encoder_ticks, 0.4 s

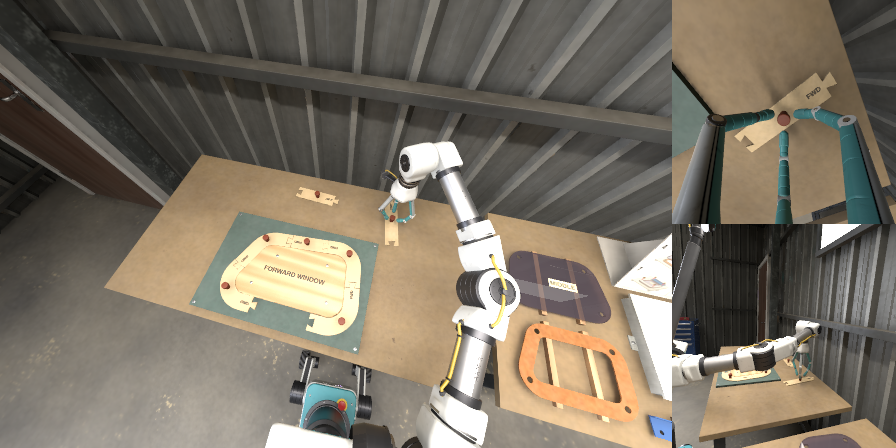R joints 118 21 -83 47 -90 104 -89, 770 -129 892, 0 0 -100, 43 -90 0, 34, tips 0 -23 200, 20 12 200, -20 11 200. Torso joints 143. Base. Camera 305 6 1631, 47 9 -88, 17 -99 0
3386,2290,1104,2587,1019,3234,1033,34,0,-23,200,20,12,200,-20,11,200,143,0,0,2048

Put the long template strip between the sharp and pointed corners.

3367,2298,1101,2606,1015,3217,1042,23,0,-17,198,13,8,198,-13,8,198,143,0,0,2048
